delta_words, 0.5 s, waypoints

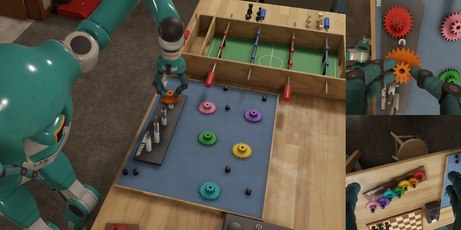R -332 701 455, 26 96 11, 36 -20 91, 126, tips 0 -75 146, 12 74 147, -12 74 147. L -6 828 963, -1 100 0, 98 1 -21, 19, tips 0 18 146, 12 -18 147, -12 -18 147. Base. Camera 952, 0 70 72, 100 0 0

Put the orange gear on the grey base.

R right 0 tipaway 0 L right 2 down 19 away 28 cw 1 close 15t500493497i500505498m500505498 B500500500
